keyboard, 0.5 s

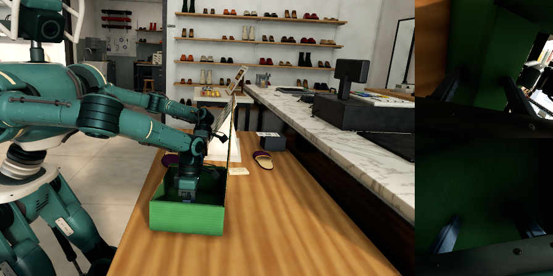R -33 469 875, 1 100 0, -11 0 -99, 80. L -12 393 1049, -6 71 -70, -5 -71 -71, 68. Base. Camera 484, 1 26 96, 100 -5 0

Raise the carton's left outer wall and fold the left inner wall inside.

L> d1 f17 s3 i12 l1 x17
